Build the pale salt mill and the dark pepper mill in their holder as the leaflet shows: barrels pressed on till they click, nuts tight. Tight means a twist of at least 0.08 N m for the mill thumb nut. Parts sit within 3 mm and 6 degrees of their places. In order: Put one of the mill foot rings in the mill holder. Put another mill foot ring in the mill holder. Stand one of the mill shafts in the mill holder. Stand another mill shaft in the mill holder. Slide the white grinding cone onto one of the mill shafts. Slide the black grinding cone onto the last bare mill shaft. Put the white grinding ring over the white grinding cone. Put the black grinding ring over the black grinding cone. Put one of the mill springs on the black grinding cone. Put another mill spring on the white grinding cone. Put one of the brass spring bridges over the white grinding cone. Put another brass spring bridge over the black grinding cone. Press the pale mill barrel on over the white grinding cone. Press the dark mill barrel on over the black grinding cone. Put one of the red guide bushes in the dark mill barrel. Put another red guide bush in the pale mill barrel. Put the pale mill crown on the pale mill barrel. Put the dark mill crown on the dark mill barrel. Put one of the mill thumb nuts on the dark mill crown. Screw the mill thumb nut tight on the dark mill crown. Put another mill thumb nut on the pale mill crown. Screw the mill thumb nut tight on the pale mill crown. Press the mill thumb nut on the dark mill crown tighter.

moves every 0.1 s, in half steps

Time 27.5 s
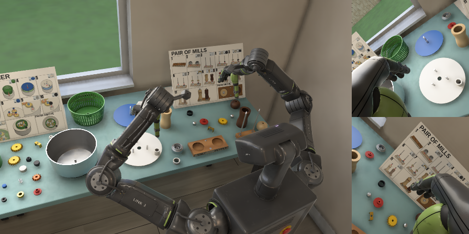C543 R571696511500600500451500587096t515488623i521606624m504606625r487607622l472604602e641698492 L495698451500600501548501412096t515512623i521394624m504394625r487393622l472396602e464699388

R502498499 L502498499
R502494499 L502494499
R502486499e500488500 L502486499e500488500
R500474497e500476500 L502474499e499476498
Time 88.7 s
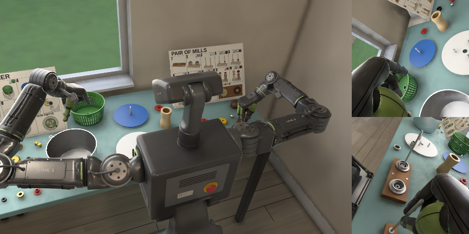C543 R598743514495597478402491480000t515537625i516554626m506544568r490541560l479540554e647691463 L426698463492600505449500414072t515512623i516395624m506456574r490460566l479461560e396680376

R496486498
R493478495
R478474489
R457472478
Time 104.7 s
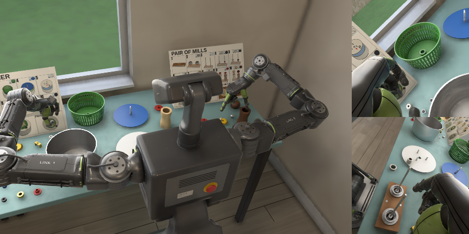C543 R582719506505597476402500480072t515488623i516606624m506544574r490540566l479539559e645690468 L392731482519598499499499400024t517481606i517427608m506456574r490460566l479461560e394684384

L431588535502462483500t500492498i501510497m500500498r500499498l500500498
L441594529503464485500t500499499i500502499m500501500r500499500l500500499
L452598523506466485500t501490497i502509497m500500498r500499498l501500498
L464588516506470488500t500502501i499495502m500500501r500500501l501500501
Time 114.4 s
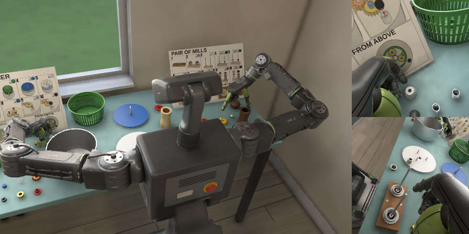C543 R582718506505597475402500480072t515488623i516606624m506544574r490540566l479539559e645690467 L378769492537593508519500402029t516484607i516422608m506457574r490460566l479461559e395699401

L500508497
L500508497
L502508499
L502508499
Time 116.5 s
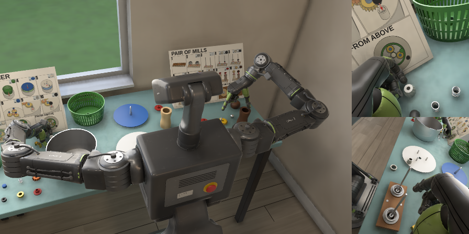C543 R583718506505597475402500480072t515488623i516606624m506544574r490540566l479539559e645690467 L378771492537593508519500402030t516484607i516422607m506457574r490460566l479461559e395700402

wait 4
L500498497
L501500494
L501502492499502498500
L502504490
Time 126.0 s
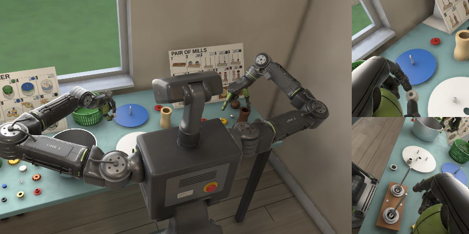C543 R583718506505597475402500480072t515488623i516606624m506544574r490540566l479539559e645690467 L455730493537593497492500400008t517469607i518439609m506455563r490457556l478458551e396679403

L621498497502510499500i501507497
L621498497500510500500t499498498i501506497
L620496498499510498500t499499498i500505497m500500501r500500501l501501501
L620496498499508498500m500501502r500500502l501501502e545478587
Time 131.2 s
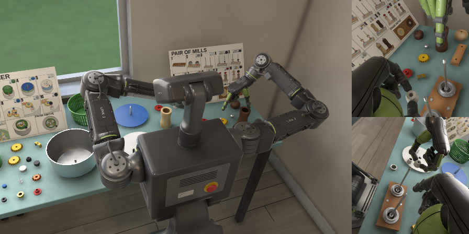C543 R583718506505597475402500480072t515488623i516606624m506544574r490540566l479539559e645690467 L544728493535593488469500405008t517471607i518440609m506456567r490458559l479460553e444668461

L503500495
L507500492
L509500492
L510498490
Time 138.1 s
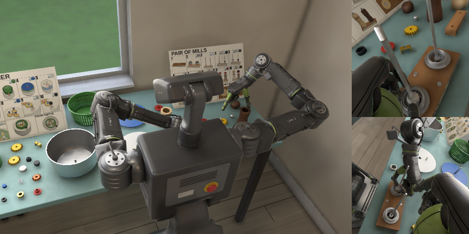C543 R583718506505597475402500480072t515488623i516606624m506544574r490540566l479539559e645690467 L547763490536593488469500405015t517475606i517432608m506457574r490460566l479461559e449694466

L483466504
L479448506
L483424504e485434491
L488404502t500501500i500499500e491418489
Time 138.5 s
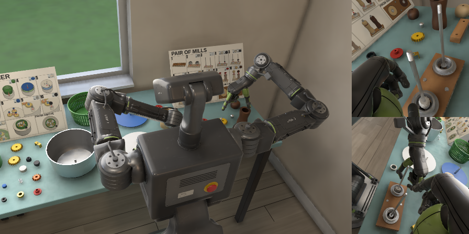C543 R583718506505597475402500480072t515488623i516606624m506544574r490540566l479539559e645690467 L543753491536593488469500405015t517475606i517432608m506457574r490460566l479461559e445685464

L496388498e495408484
L502380496e498406478
L511388494e506420479
L517402492e515438483
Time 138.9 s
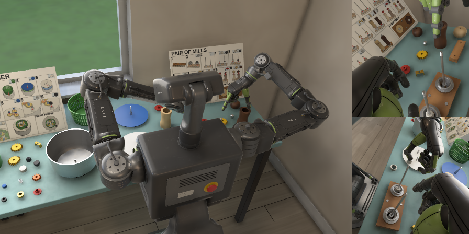C543 R583718506505597475402500480072t515488623i516606624m506544574r490540566l479539559e645690467 L544729491535593489469500405017t517476606i517431608m506457574r490460566l479461559e445666460

L519428492e517458489
L517456492e516476495
L508478494e510490500
L500492497e504498502
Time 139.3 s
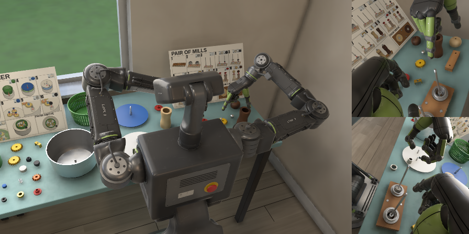C543 R583718506505597475402500480072t515488623i516606624m506544574r490540566l479539559e645690467 L548718489535593488469500405017t517476606i517431608m506457574r490460566l479461559e447659458

Le503500500
hold
hold
hold
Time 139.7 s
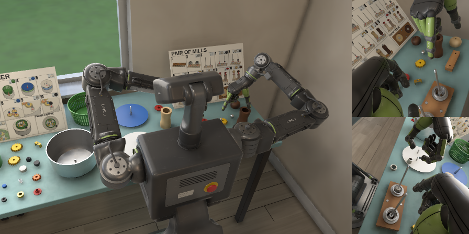C543 R583718506505597475402500480072t515488623i516606624m506544574r490540566l479539559e645690467 L547718489535593488469500405017t517476606i517431608m506457574r490460566l479461559e447659458

hold
hold
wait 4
B500508500
B500522500
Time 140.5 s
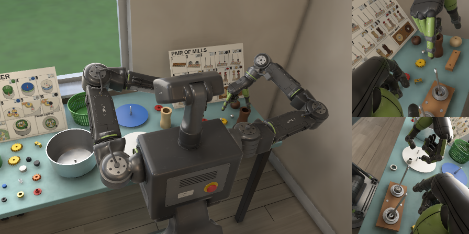C543 R582719505505597475402500481072t515488623i516606624m506544574r490540566l479539559e644690467 L547718489535593488469499405017t517476606i517431608m506457574r490460566l479461559e446659458

B500535500
B500541501
B500537501
B500523500
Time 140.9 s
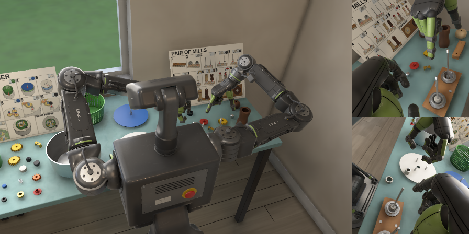C543 R563717498506597476402501480072t515488623i516606624m506544574r490540566l479539559e629690462 L528717482536593489469500405017t517476606i517431608m506457574r490460566l479461559e431659451

L517502502498502501500
hold
hold
hold
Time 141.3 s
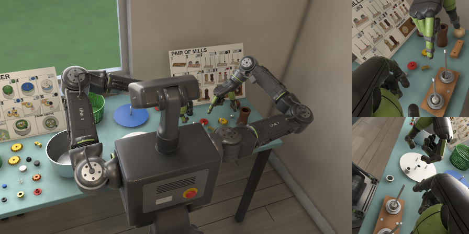C543 R567719500505597475402500480072t515488623i516606624m506544574r490540566l479539559e628690461 L532718483535593487468499405017t517476606i517431608m506457574r490460566l479461559e431660452

L485494494
hold
hold
hold
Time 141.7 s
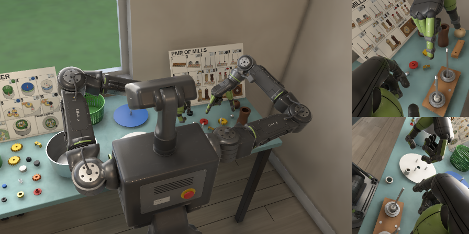C543 R565718499505597475402500480072t515488623i516606624m506544574r490540566l479539559e628690461 L530718483536593488468500405017t517476606i517431608m506457574r490460566l479461559e430659451

hold
hold
hold
hold
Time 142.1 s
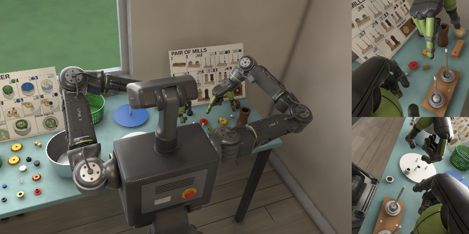C543 R565718499505597475402500480072t515488623i516606624m506544574r490540566l479539559e628690461 L530718483535593488468499405017t517476606i517431608m506457574r490460566l479461559e430659451

hold
hold
hold
hold
hold
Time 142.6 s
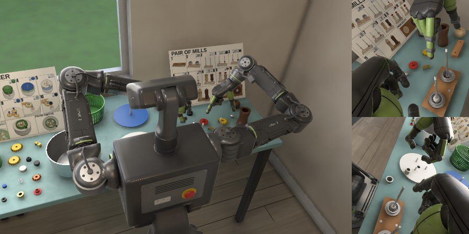C543 R565718499505597475402500480072t515488623i516606624m506544574r490540566l479539559e628690461 L530718483535593488468499405017t517476606i517431608m506457574r490460566l479461559e430659451

hold
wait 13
R499496514500506500500 L484498500t500502500i500498500
R499496537500516500500 L465500505500502500500
R497498567500528500500 L439502511500504500500
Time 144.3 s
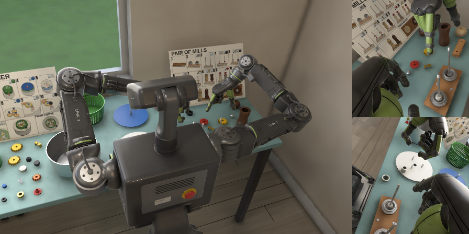C543 R565718503504597475401500486072t515488623i516606624m506544574r490540566l479539559e627690463 L527718483535593487468499405019t517477606i517429608m506457574r490460566l479461559e427660450

R497498592500536500500 L417504515500504500500
R497496608502542499500 L395506520500506500500e415520461
R498496612502546499500 L384508522500506500500e410526452
R498496609503544500500 L377506520500506500500e412534445
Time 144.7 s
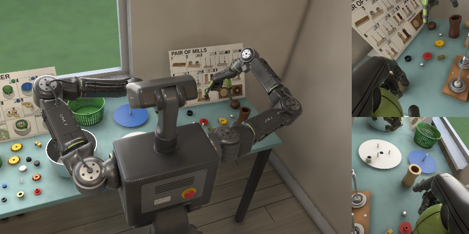C543 R564718526496596474401500516072t515488623i516606624m506544574r490540566l479539559e621691472 L506719488535593486464500407020t517478606i517429608m506457574r490460566l479461559e409665442

R499496601503540500500 L376506518500508500500e419536442
R499496575502532499500 L378504514500508500500
R501496548502522499500 L377504510500506500500
R500496523 L376504503500506500500
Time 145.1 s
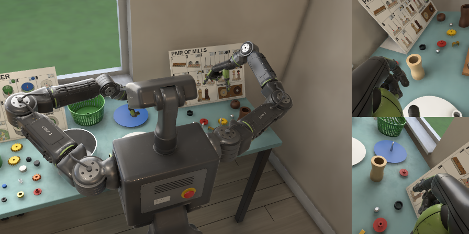C543 R564717543490596476408500539072t515488623i516606624m506544574r490540566l479539559e614690479 L479721491535592485460500408020t517478606i517429608m506457574r490460566l479461559e392674427

L374502497500508500500
L374500494500508500500
L376500490498508501500e468526441
L376500487500508503500e473516442
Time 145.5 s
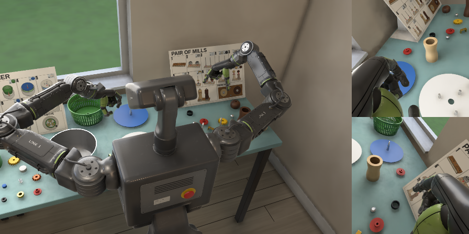C543 R564717544489597477408500540072t515488623i516606624m506544574r490540566l479539559e614690480 L451721490534592483455500411020t517478606i517429608m506457574r490460566l479461559e383682413

L377502484501508502500e478518448
L376506480500508500500e482520453
L377510478500506500500e487518462
L380518476500506500500e490520465
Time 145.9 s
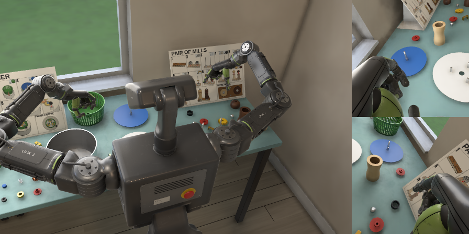C543 R564717544489597477408500540072t515488623i516606624m506544574r490540566l479539559e614690480 L425723486534592482451501413020t517478606i517429608m506457574r490460566l479461559e379686401

L385526472500508500500e493516472
L388540467498508501500
L393550463498506501500
L400558460498506501500
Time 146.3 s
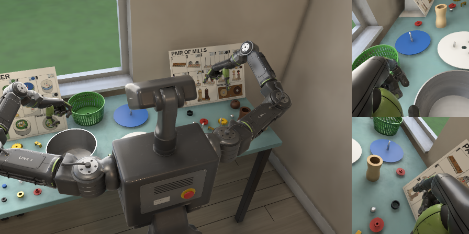C543 R564717544489597477408500540072t515488623i516606624m506544574r490540566l479539559e614690480 L400731479533592480446501416020t517478606i517429608m506457574r490460566l479461559e377690395

L404566457501508502500
L408570456501508502500
L409572455498506501500e502518506
L412572458498506501500
